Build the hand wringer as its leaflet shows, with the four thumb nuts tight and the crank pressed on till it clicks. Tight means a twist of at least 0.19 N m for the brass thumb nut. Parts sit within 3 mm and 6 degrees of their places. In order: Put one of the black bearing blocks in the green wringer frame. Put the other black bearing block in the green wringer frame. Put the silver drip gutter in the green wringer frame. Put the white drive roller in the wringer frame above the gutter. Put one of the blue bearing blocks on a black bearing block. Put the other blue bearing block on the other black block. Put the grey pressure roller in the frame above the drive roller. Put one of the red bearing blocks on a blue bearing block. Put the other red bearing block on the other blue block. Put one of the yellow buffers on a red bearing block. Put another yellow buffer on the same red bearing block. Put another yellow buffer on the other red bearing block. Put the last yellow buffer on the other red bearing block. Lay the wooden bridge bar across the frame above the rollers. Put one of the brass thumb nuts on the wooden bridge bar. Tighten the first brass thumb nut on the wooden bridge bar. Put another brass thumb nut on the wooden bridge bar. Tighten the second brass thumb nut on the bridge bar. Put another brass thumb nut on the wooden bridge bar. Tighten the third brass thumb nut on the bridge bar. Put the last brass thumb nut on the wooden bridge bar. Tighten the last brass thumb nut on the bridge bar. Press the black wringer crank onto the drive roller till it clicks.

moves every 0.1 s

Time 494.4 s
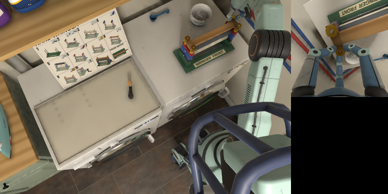C573 R613731427500600500412500547018t500484646i517508646m485508645e602656342

R499502500500555500500
R498502501499555501500
R498502501499555501500
R499502501500554500500
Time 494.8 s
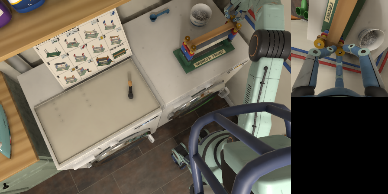C573 R613732427499600500474500596018t500483646i517508646m485508645e602656342

R498502502500555500500
R498502502500555500500
R499502502500555500500
R499501502500555500500
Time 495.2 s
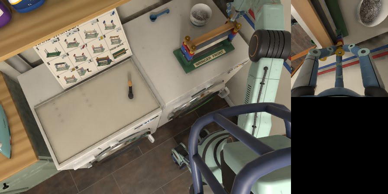C573 R613732426500600500552500585018t500483646i517508646m485507645e602655341

R499501502499554500500
R500502503500554500500
R500502503500554500500
R500501502500555500500
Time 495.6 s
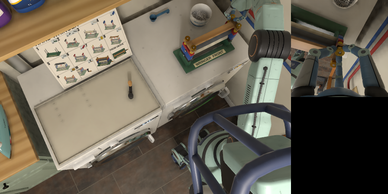C573 R613732427499600500598501522018t500483646i516508646m484507646e602655342

R501501502500555500500
R501501502500555500500t501513494m515497494
R501501502500554500500
R501501502499555500500
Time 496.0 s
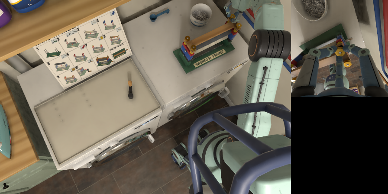C573 R612732427499600500583501444018t500484646i516509646m485508646e602655341

R501501501499555500500
R502501501500555499500
R502501501500550499500
R501501500500532500500
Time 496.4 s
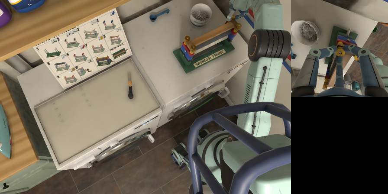C573 R612732427500600500522500402018t500484646i516509646m485509646e602655342

R501501500500512500500
Ri484490492m515495493
hold
Rt500509496i487492494m511496495
Rt500503499i495497498m504499499
R501500499t500499500i501500500m499501500
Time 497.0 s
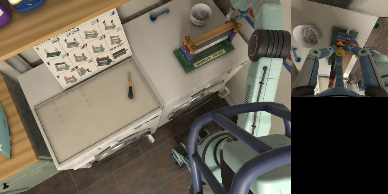C573 R612731427500600500518500402020t500483646i517509647m484509646e602655342

R501499499t500497500i502502500m497502500
R501498499500496500500t500496500i504503500m496503500
R501498500500477500500t500493500i505504500m494504500
R500499500500458500500t500493500i503502500m496503500
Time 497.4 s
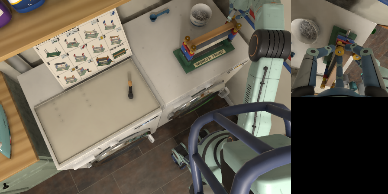C573 R613731427500600500540500408031t500477646i522512647m480512646e602655341

R500501500500449500500t500496500
R500501500500446500500
R500500500500446500500
R500500500500446500500
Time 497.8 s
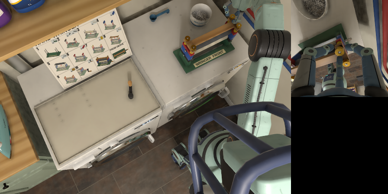C573 R613731427500600500594500465035t500474646i522513647m478513646e602655341

R500500500500446500500
R500500500500446500500
R500500500500446501500
R500500500500446501500
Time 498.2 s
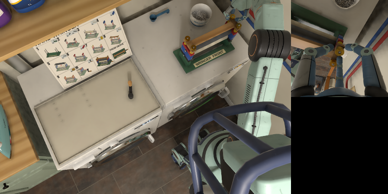C573 R613731427500600499589501545035t500474646i522513647m478513646e602655342

R500500500501446500500
R500500500501447500500
R500500500500446500500
R500500500500446500500
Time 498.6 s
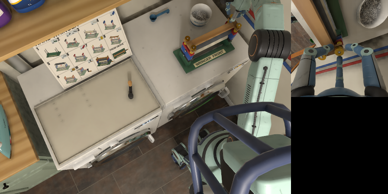C573 R613731427500600500530500596035t500474646i522513647m478513646e602655341

R500500500500446500500
R500500500500446500500
R500500500500446500500
R500500500500446500500
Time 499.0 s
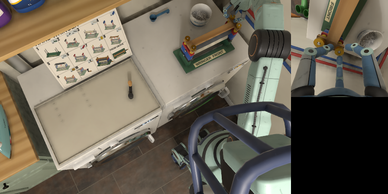C573 R613731427500600500460500592035t500474646i522513647m478513646e602655342

R500500500501446500500
R500500500501446500500
R500500500500446500500
R500500500500447500500
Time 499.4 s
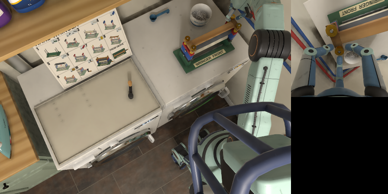C573 R613731427500600500403500524035t500474646i522513647m478513646e602655341

R500500500500446500500
R500500500500446500500
R500500500501447500500
R500500500501446500500
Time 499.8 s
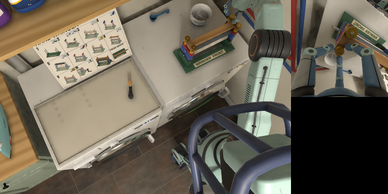C573 R613731427499600500416500446035t500474646i522513647m478513646e602655341

R500500499500446500500
R500500500500450500500
R500500500500468500500
R500500500
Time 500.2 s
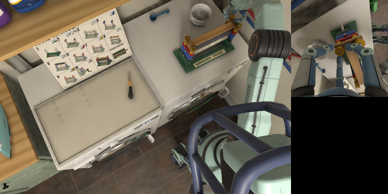C573 R613731427500600499459499409035t500474646i522513647m478513646e602655342

hold
R500500500501500500500
hold
R500500500500500500500
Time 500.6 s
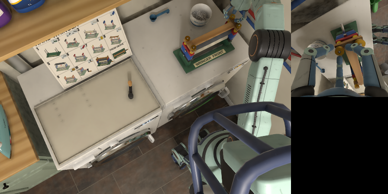C573 R613731427500600500460500408035t500474646i522513647m478513646e602655341

hold
hold
Rt500506500i495497500m504497500
R501501500t500504500i497499499m501499500
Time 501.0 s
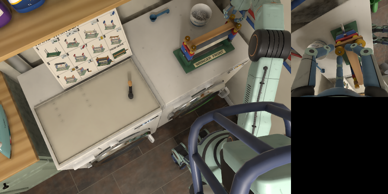C573 R613731427500600500460500408033t500476646i521512647m479513646e602655341

Rt500508497i489494495m510494496
Rt500505500i496498500m504498500
Rt500503501
Rt500501500i498499499m502498499
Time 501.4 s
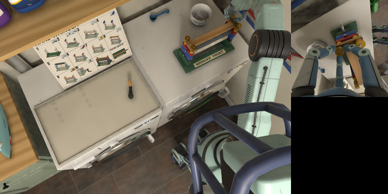C573 R613731427500600500460500409022t500482647i517510647m483510646e602655341

Rt500508495i487493492m513492492
Rt500516490i478488485m522487485
Rt500517490i477487485m523487485
R500500500500504500500i478487486
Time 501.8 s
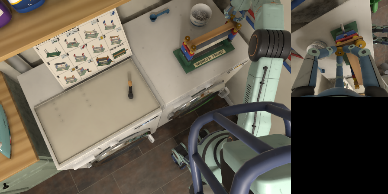C573 R613731427500600500459500409018t500483644i515509644m484509645e602655341

R500500500500523500500
R500500500500543500500
R500500500500552500500
R500500500499554500500
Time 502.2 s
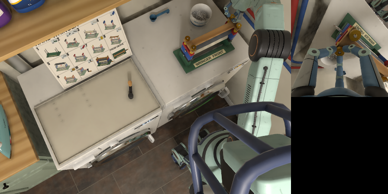C573 R613732427500600500419500441018t500483645i515509644m485509644e602655341

R500500500499554500500
R500500500500554500500
R500500500500554500500
R500500500499554500500
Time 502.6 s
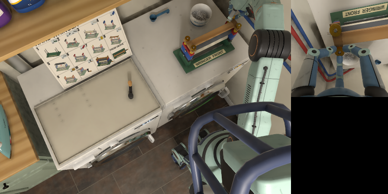C573 R613732427500600500402500520018t500483645i515508645m485509644e602655341

R500500500499554500500
R500500500500555500500
R500500500500554500500
R500500500500553500500
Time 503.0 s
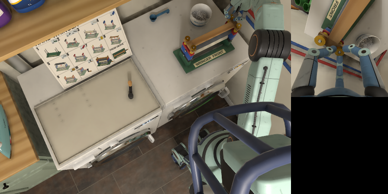C573 R613732427500600500455500589018t500483645i516508645m485509644e602655342

R500500500500554500500
R500500500500555500500i477489486m520487487
R500499501500554500500
R500499501500554500500
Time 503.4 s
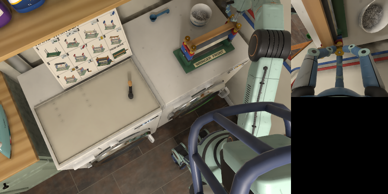C573 R613732427500600500535500594018t500483645i515508644m485509644e602655341

R500500500500554500500
R500500500500554500500
R500499500500553501500
R500499500500554501500
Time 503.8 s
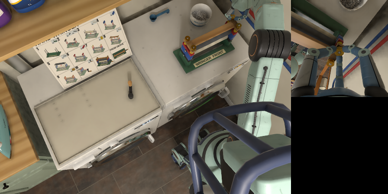C573 R613732427500600500587500549018t500483645i515509644m484509644e602655341

R500499500499554500500
R500499501499555500500
R500499501500555500500
R500499500500555500500
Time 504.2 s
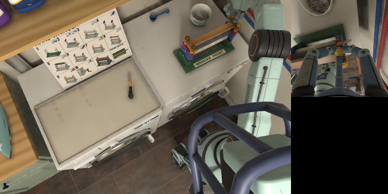C573 R613732427499600500595501470018t500483645i514509644m484509645e602656342

R500499500500555500500
R500499500500553500500i479487486m522488486
R500499500500553499500
R500499501499550500500
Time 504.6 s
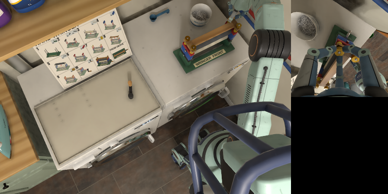C573 R613732427500600500535500406018t500483645i515509644m485509645e602655341

R500499501500532500500
R500499500500512500500
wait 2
Rt500512494i483490490m516490491
Rt500504498i494496497m506496497
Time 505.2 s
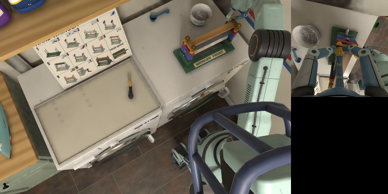C573 R613732427499600500516500401019t500483645i515509645m484509645e602655341

Rt500499500i501500500m499500500
Rt500497500i502501500m498502500
Ri502501500
hold
R500500500
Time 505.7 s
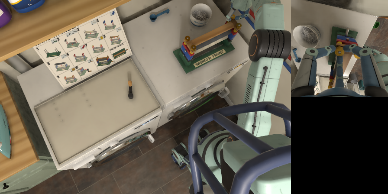C573 R613731427499600500517500401025t500479645i518510645m482511645e602655341

hold
R500500500500496500500
R500500500500478500500
R500500500500458500500
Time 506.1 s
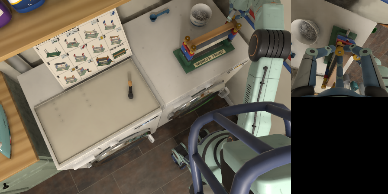C573 R613731427500600500539500408025t500479645i518510645m482511645e602655342

R500500500500448500500
R500500500501446500500t500499500i501501500m499500500
R500500500501446500500t500498501i502501501m498500501
R500500500500446500500
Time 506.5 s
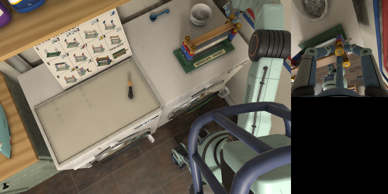C573 R613731427500600500594500465027t500478645i519511646m481511646e602655341

R500500500500446500500t500498501i502501501m498501501
R500500500500447500500t500498501m498501501
R500499500500447500500t500498501i502501501
R500500500500445500500i502501500m498501500
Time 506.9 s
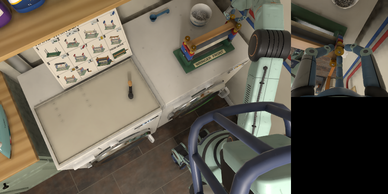C573 R613731427500600500590500544032t500476646i521512647m479512647e602655342

R500500500500445500500t500498500
R500500500500447501500i501501500
R500500500500446501500t500499500
R500500500501446500500
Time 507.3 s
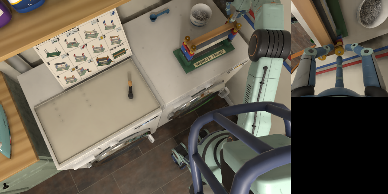C573 R613731427499600500530500595034t500474646i522513646m478513646e602656342

R500500500501446500500
R500500500500446500500
R500500500500446500500
R500500500500447500500
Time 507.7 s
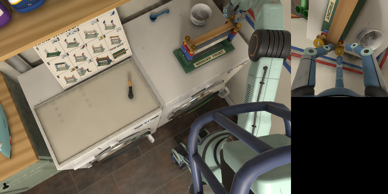C573 R613731427500600500461500592035t500474646i522513646m478513646e602655341

R500500500500445500500
R500500500500446500500
R500500500501446500500
R500500500501446500500
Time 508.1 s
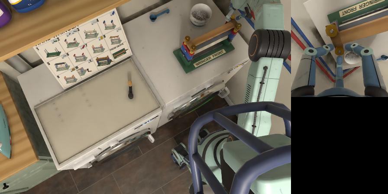C573 R613731427500600500403500525035t500474646i522513646m478513646e602655341

R500500500500446500500
R500500500500446500500
R500500500501446500500
R500500500501446500500
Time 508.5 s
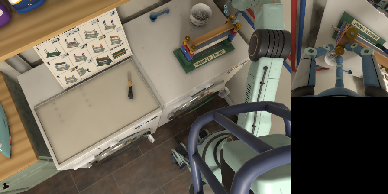C573 R613731427499600500416500446035t500474646i522513646m478513646e602655341

R500500500500446500500
R500500500500450500500
R500500500500469500500
R500500500500489500500
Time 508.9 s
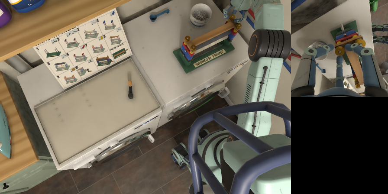C573 R613731427500600499459499409035t500474646i522513646m478513646e602655342

hold
hold
Rt500506500i495497500m504497500
Rt500504499i498499499m502499499
Rt500508497i489494495m511494496
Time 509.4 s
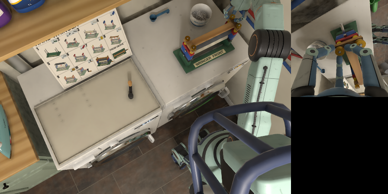C573 R613731427500600499459499409028t500478646i519511646m480511646e602656342

Rt500504500i496498500m503498500
Rt500502501i503501501
Rt500501500i497498499m502499499
R500501500t500509495i486492492m513492492
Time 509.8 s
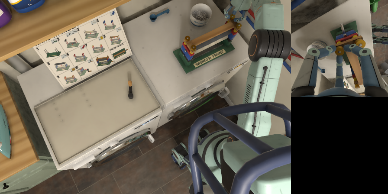C573 R613731427500600500459499409023t500481646i518510646m483510646e602656342

Rt500515491i479488487m520488487
Rt500511495i485491492m515491492
Rt500510495
Ri486492493
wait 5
R500500500500503500500
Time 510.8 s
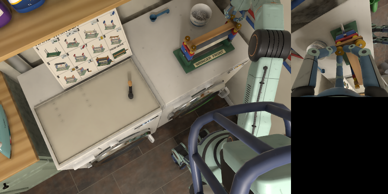C573 R613731427500600499459499409019t500483645i516509645m485509645e602656342

R500500500500522500500
R500500500500543500500
R500500500500552500500t500511494i485492492m515490491
R500500500500554500500t500513493i482491490m517488489
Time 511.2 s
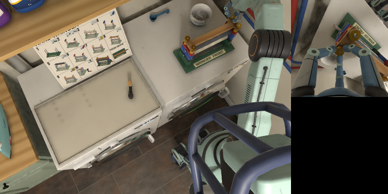C573 R613731427499600500413500450019t500483645i516509645m485509644e602655341

R500500500499554500500t500515492i480489488m519487487
R500500500499555500500t500516491i479489487m520486486
R500500500500554500500
R500499500500553500500
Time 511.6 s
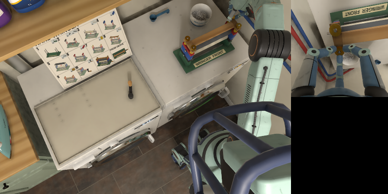C573 R613732427500600500404499529018t500483644i516509645m486509644e602655341

R500499500499554500500
R500499500499555500500
R500499500500554500500
R500499500500554500500
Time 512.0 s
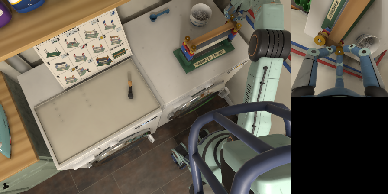C573 R613732427500600500456500590018t500483645i516509645m486509644e602655342

R500499500500554500500
R500499500500554500500
R500499500500554500500
R500499500499555500500
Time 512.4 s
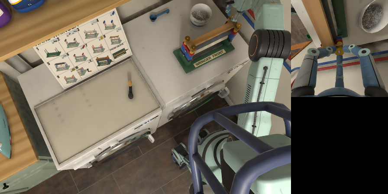C573 R613732427500600500525500597018t500482645i515509645m486509644e602655341

R500499500499554500500
R500499500500554500500t500517491i480489489
R500499500500554500500
R500499500500554500500
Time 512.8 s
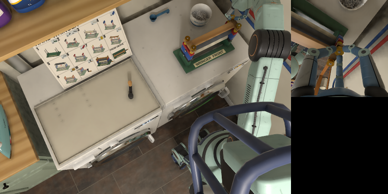C573 R613732427500600500592501539018t500482645i515509645m486509644e602655342

R499499501500554500500
R499499500500554500500
R500499500500554500500i481489488m520485486
R500499501500554500500
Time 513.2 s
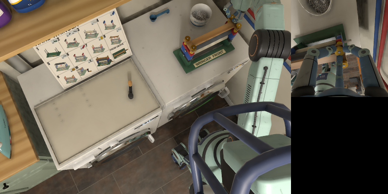C573 R613732427500600500592500460018t500482645i515509645m485508644e602655341

R500499501499554500500
R500499501499554500500
R500499501500554500500
R500499501500551500500
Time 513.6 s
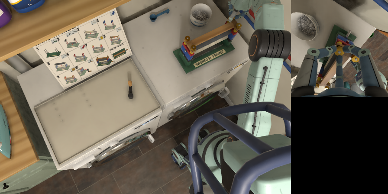C573 R613732427499600500535500406018t500483645i515509645m485508644e602655342

R500499501500531500500i482488488
R500499501500512500500
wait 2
Rt500513493i486490492m516488490
Rt500505498i495497498m506496497
Rt500499500i501501500m499500500
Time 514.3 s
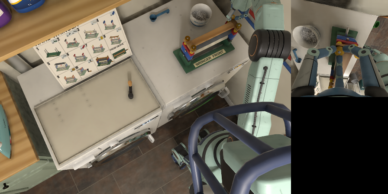C573 R613732427499600500516500401019t500482645i516509645m485509645e602655342

Rt500497500i502502500m497501500
Rt500497500
hold
hold
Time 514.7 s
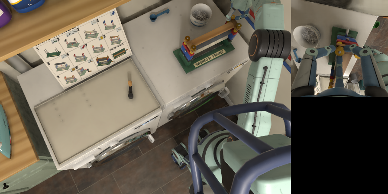C573 R613731427499600500516500401025t500479645i518511645m482510645e602655342

hold
R500500500500496500500
R500500500500477500500
R500500500500457500500
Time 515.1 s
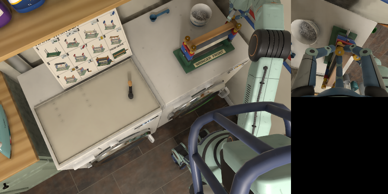C573 R613731427499600500538500408026t500479645i518511645m482510645e602655342

R500500500500448500500t500499500i502500500m499501500
R500500500501446500500t500498501i503501501m498502501
R500500500501446500500t500497501m498502501
R500500500500447500500
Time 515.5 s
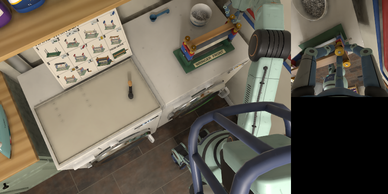C573 R613731427500600500593500463030t500477646i520512646m480511646e602655341

R500500500500446500500t500498501i502501501m498501501
R500500500500446500500
R500500500501445500500
R500500500500446500500t500499500i501500500
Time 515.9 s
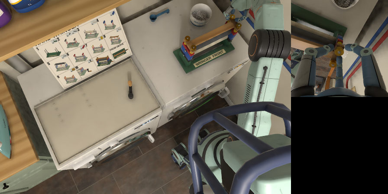C573 R613731427500600500590500543033t500475647i522513647m479512646e602655341

R500500500500447500500
R500501500500447500500
R500500500500446500500
R500500500500446500500
